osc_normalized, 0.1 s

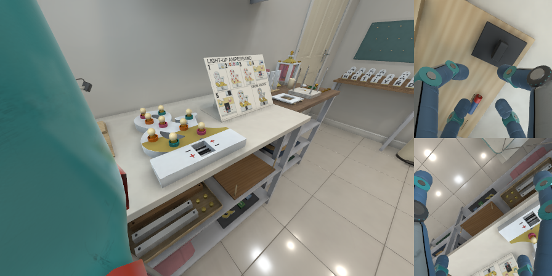R 351 48 384, 0 0 -100, 0 100 0, 126, tips 0 -73 123, 72 0 123, 0 72 123, -72 0 123. L 37 604 104, 0 1 -100, 94 -35 0, 45, tips 0 30 123, 29 0 123, 0 -29 123, -30 0 123. Base. Head 52 34. Camera 131 69 319, 51 65 -57, 78 -62 0

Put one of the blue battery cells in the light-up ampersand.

[0.000, 0.000, 0.000, 0.000, 0.000, 0.000, -1.00, 0.000, 0.000, 0.000, 0.000, 0.000, 0.000, 0.000, 0.000, 0.000, 0.000, 0.000, 0.000, -0.137, -0.040, -0.013, -0.007, 0.001, -0.112, 0.29, 0.000, 0.000, 0.000, 0.000, 0.000, 0.000, 0.000, 0.000, 0.000, 0.000, 0.000, 0.000, 0.000, 0.000, 0.000, 0.000, 0.000]
